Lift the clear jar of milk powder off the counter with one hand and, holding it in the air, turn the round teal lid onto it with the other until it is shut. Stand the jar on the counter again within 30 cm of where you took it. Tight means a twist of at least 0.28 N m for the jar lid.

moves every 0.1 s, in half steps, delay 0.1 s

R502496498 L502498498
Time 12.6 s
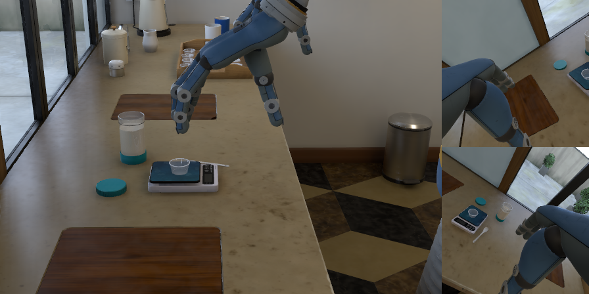C524 R536608671500600500400500498154t526483696i537667699m507668700r478668694e638502752 L504609533500600500600500502153t526517696i537333698m507332700r478331694e626478529

Lt511494502i500495498m500498500
Lt559458501i503476489m500486498r499494498
L503496496t592411480i506455473m500464493r498481493
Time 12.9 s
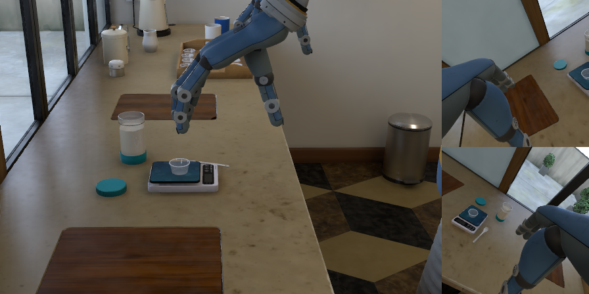C524 R536608671500600500400500498154t526483696i537667699m507668700r478668694e638502752 L504609533500600500600500502153t527517696i537333698m507332700r478331694e626478529

Lt582371447i509446461m500445481r494454477
R505498497 L505496497t519362425i507463470m501442468r494454474
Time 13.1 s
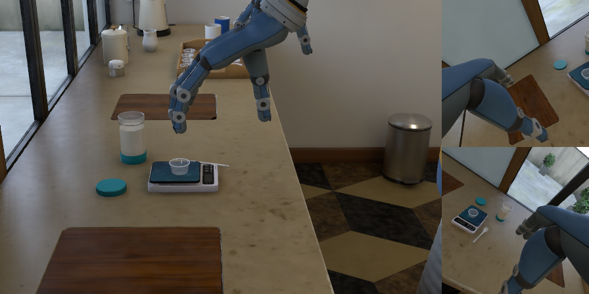C524 R536608671500600500400500498154t526483696i537667699m507668700r478668694e638502752 L504609533500600500600500502148t563496700i538321694m507324699r477328693e626478529

Lt473400440i504480481m501468478r494462472
Lt469453473i502491491m501484485r497486488
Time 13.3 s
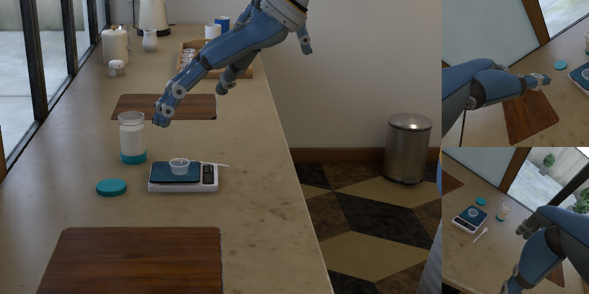C524 R536608671500600500400500498154t526483696i537667699m507668700r478668694e638502752 L503609533500600500600500503099t630411664i544287672m507285687r474298680e626478529

Lt484488496i501495494m500496496
R502496498 L502498498t495507511i502508507m500541526r501520516
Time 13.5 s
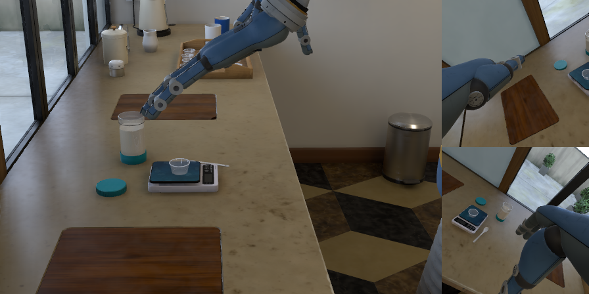C524 R537608671500600500400500498154t526483696i537667699m507668700r478668694e638502752 L504609533500600500600500503047t606344623i546279664m508263670r471276663e626478529

Lt486518521i504522518m500632523r505593532
Lt473528525i505530522m501670461r510654487
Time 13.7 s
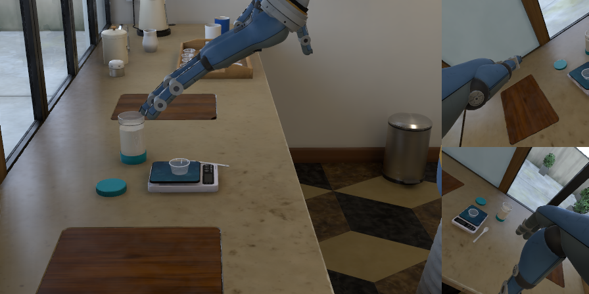C524 R537608671500600500400500498154t526483696i537667699m507668700r478668694e638502751 L504609533500600500600500502045t599340623i546278663m508260668r470275662e626478529

Lt464525518i503532518m502625413r510638422
Lt471518508i501520509m501547421r506572409
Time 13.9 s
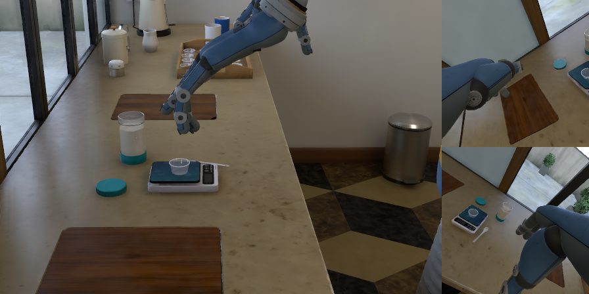C524 R536608671500600500400500498154t526483696i537667699m507668700r478668694e638502752 L504609533501600500600499502000t584356643i549303684m508390690r476370691e626478529

Lt485505498
Lt494504501i500503500m500500489
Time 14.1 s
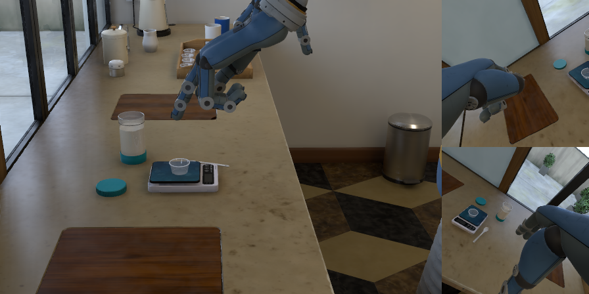C524 R536608671500600500400500498154t526483696i537667699m507668700r478668694e638502752 L504609533501600500600499502000t560370650i550321693m509437617r481442614e626478529

Lt500504503m500499491r500498492
L493508507t501505503
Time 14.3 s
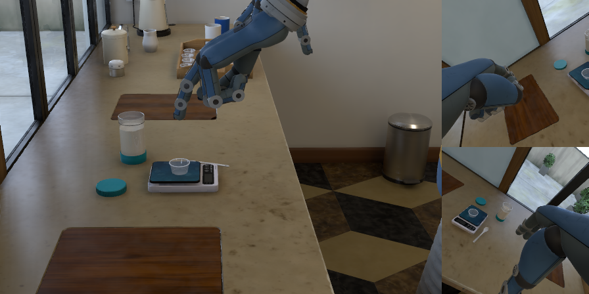C524 R537608671500600500400500498154t526483696i537667699m507668700r478668694e638502752 L504609533500600500600500502000t556371648i550323693m509437610r482442601e626478529

L477524523500502500500t501503501
L458544545500504502500
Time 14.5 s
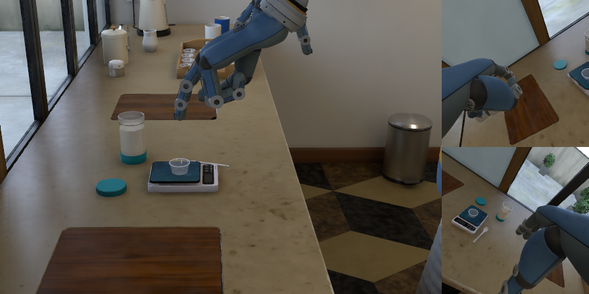C524 R536608671500600500400500498154t526483696i537667699m507668700r478668694e638502752 L503609533500600500600500502000t556375652i550324693m509436604r482440596e626478529

L441560561500508502500
L432570571501512504500
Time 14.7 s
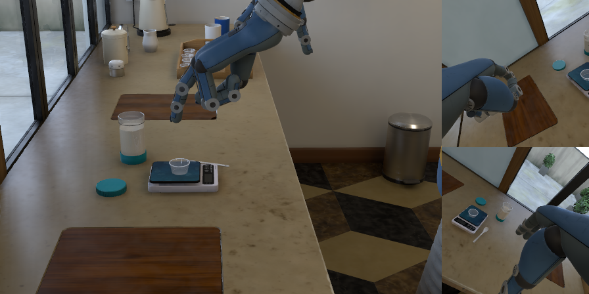C524 R537608671500600500400500498154t526483696i537667699m507668700r478668694e638502752 L500612536500600500600500501000t556376651i550324693m509436603r482440595e622481531

L427574577501514506500
L427576577501514508500
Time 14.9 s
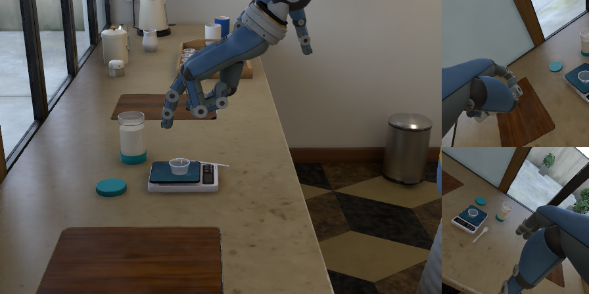C524 R536608671500600500400500498154t526483696i537667699m507668700r478668694e638502751 L496617540501600500600499499000t556376651i550324693m509436603r482440595e615486533

L427576579501512508500
L427576579503512508500
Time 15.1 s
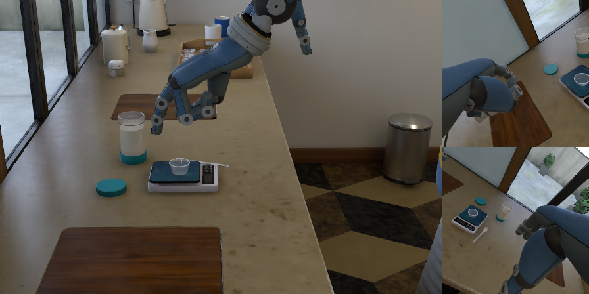C524 R536608671500600500400500498154t526483696i537667699m507668700r478668694e638502751 L488625548500600500600500494000t556376651i550324693m509436603r482440595e609492535

L425578578503514508500
L425580578503514508500
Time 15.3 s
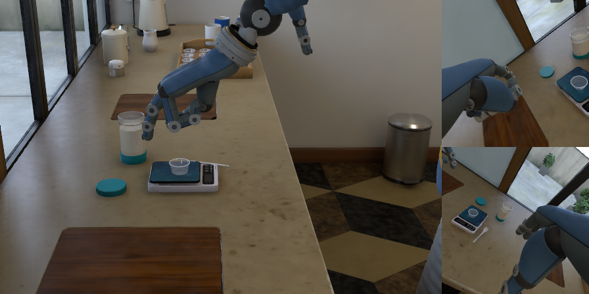C524 R536608671500600500400500498154t526483696i537667699m507668700r478668694e638501751 L481631555499600500600501491000t556376651i550324693m509436603r482440595e602499538

L425582576503514510500
L427584575503512510500
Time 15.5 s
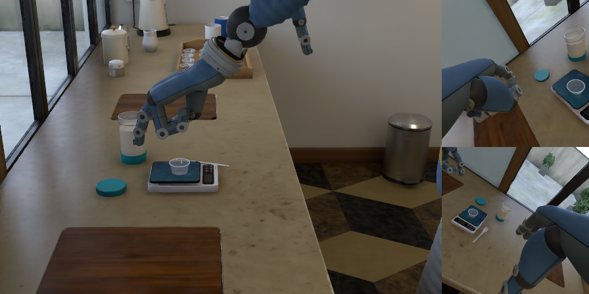C524 R537608671500600500400500498154t526483696i537667699m507668700r478668694e639501751 L476637560499600500599501487000t556376651i550324693m509436603r482440595e596508539

L432586571503512510500
L436588568503512510500
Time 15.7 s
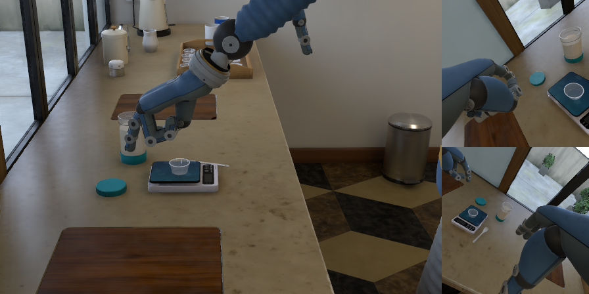C524 R536608671500600500400500498154t526483696i537667699m507668700r478668694e639501751 L470644567498600500599502483000t556376651i550324693m509436603r482440595e591517541

L439588562503512510500
L446582555
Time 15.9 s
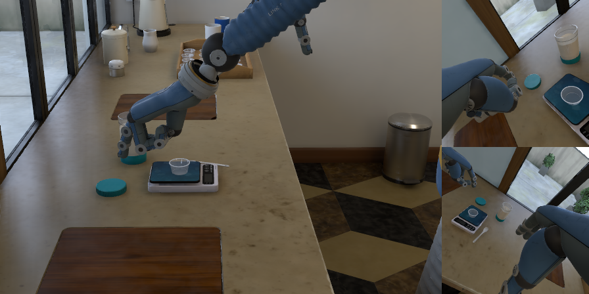C524 R536608671500600500400500498154t526483696i537667699m507668700r478668694e639501751 L462653575497600501598503479000t556376651i550324693m509436603r482440595e586527543

L455574548
L464562540
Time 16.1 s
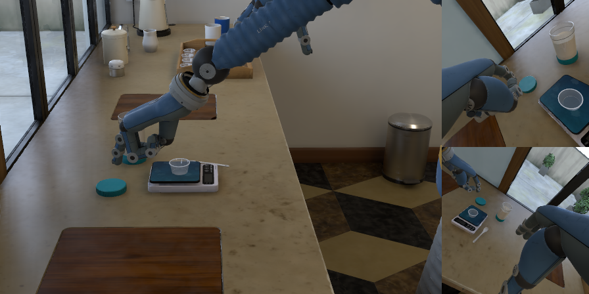C524 R536608671500600500400500498154t526483696i537667699m507668700r478668694e639501751 L457661580496600501597504476000t556376651i550324693m509436603r482440595e582538545

L474550531
L481532520
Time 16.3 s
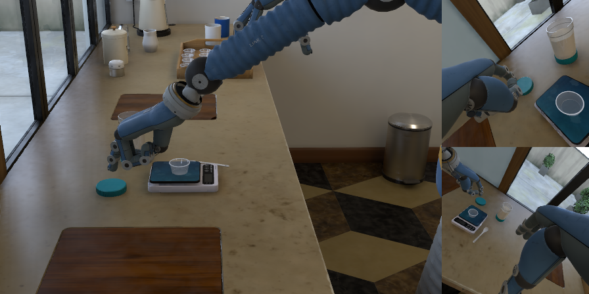C524 R536608671500600500400500498154t526483696i537667699m507668700r478668694e639501751 L454667584496600501597504475000t556376651i550324693m509436603r482440595e580547548

hold
L500502502
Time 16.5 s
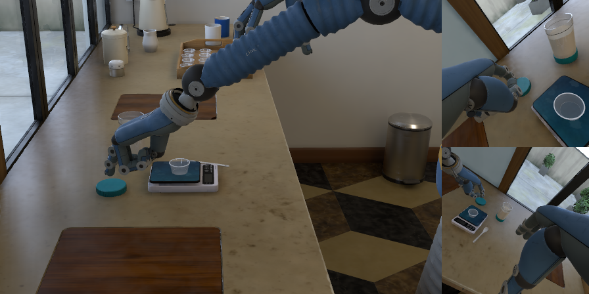C524 R536608671500600500400500498154t526483696i537667699m507668700r478668694e639501751 L452670585496600502597505475000t556376651i550324693m509436603r482440595e579553549

hold
hold
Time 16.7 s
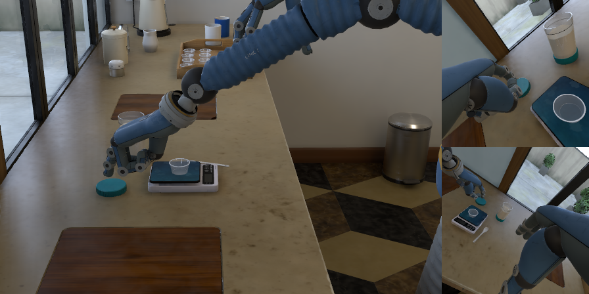C524 R536608671500600500400500498154t526483696i537667699m507668700r478668694e639501751 L451672586494600502597506476000t556376651i550324693m509436603r482440595e579554550

L503514496
L501530496
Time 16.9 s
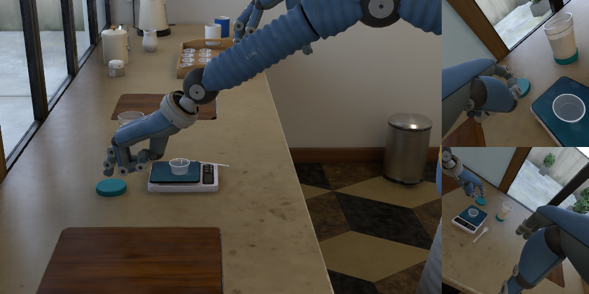C524 R537608671500600500400500498154t526483696i537667699m507668700r478668694e639501751 L451672586493600502597507476000t556376651i550324693m509436603r482440595e579553550

L501542496
L503540496
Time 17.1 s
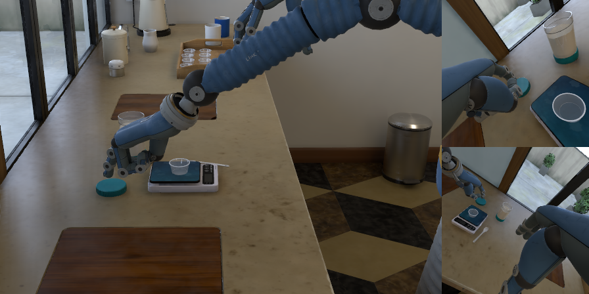C524 R537608671500600500400500498154t526483696i537667699m507668700r478668694e639501751 L451673586493600502597507476000t556376651i550324693m509436603r482440595e579555550

L505528497500500502500
L507518495
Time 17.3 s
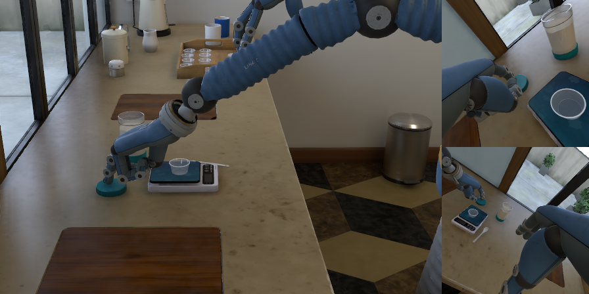C524 R536608671500600500400500498154t526483696i537667699m507668700r478668694e639501751 L450677586494600502597506476000t556376651i550324693m509436603r482440595e579559550

L514516486
L522514473i499501501
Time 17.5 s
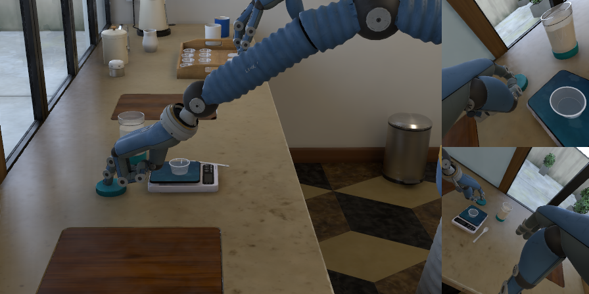C524 R537608671500600500400500498154t526483696i537667699m507668700r478668694e638501751 L450678586492600502597508476000t556376651i551324693m509436603r482440595e578559549

L532512456
L540508441i497505503
